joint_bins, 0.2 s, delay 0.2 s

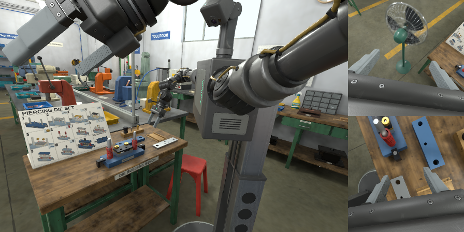R joints 90 79 -113 140 -46 -25 -79, 376 -336 155, 38 29 -88, 61 -79 0, 74. L joints 28 116 14 140 -65 4 -39, 409 449 531, 80 4 -60, -6 -99 -15, 110. Torso joints 795. Base. Camera 237 702 536, 0 -96 -29, -100 -1 6

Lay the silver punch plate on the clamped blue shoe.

109 143 115 125 153 129 83 173 128 128 128 128 128 128 128 255 128 128 128 128
